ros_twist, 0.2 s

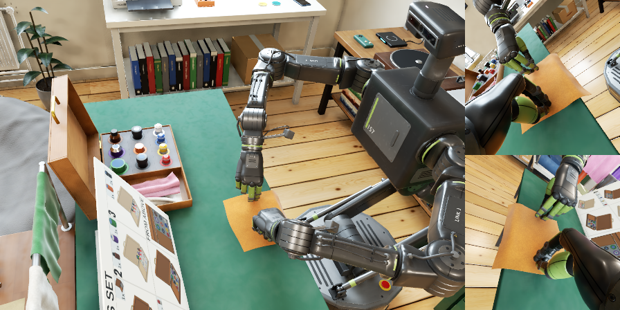R 506 28 794, 0 8 -100, 35 94 8, 0, tips 15 44 123, 24 51 126, 6 52 125, -10 42 58, -22 41 52. L 509 173 795, 0 -10 -99, 1 99 -10, 0, tips 15 -43 124, 24 -51 125, 6 -50 125, -10 -42 58, -22 -41 53. Base. Camera 837 669 1635, -27 -67 -69, -95 30 8

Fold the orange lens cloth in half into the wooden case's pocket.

right_twist: {linear: {x: -0.029, y: -0.003, z: 0.000}, angular: {x: 0.00, y: 0.00, z: 0.00}}
right_gripper: {position: 0.000}
right_thumb: {thumb_x: 0.002, thumb_y: 0.037, thumb_z: -0.015}
right_index: {index_x: -0.007, index_y: -0.024, index_z: -0.006}
right_middle: {middle_x: 0.000, middle_y: -0.020, middle_z: -0.008}
right_ring: {ring_x: 0.000, ring_y: 0.000, ring_z: 0.000}
right_little: {little_x: 0.001, little_y: -0.002, little_z: 0.007}
left_twist: {linear: {x: -0.032, y: 0.000, z: 0.002}, angular: {x: 0.00, y: 0.00, z: 0.00}}
left_gripper: {position: 0.000}
left_thumb: {thumb_x: 0.006, thumb_y: -0.038, thumb_z: -0.010}
left_index: {index_x: -0.004, index_y: 0.023, index_z: -0.004}
left_middle: {middle_x: 0.000, middle_y: 0.019, middle_z: -0.008}
left_ring: {ring_x: 0.000, ring_y: 0.000, ring_z: 0.000}
left_little: {little_x: 0.000, little_y: 0.000, little_z: 0.000}
cmd_vel: {linear: {x: 0.000, y: 0.000}, angular: {z: 0.00}}
